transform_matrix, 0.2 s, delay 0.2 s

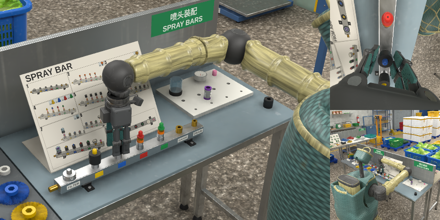R 630 206 89, 0 0 -100, -92 39 0, 41. Base. Camera -344 1092 1050, 56 -63 -54, -72 -69 4
matrix: -0.390 -0.921 0.005 0.630 -0.921 0.390 0.001 0.206 -0.003 -0.004 -1.000 0.089; gripper: 0.041
base: 0.000 0.000 0.000

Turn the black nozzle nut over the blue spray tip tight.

gripper: 0.023
